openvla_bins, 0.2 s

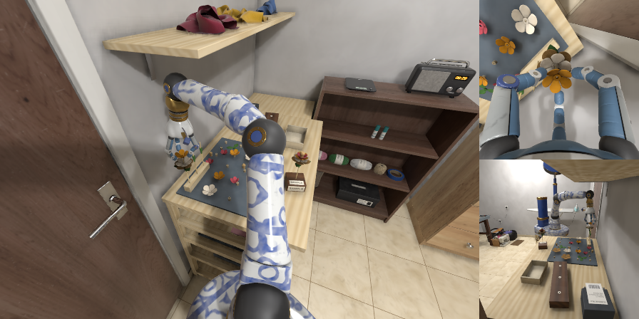R -220 -25 729, -15 76 64, -99 -14 -6, 45, tips 0 -30 147, 27 15 147, -27 16 147. Base. Camera 1504, 0 -76 -65

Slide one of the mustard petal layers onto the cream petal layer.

129 131 128 128 128 128 77 128 128 128 128 128 128 128 128 128 128 128 128
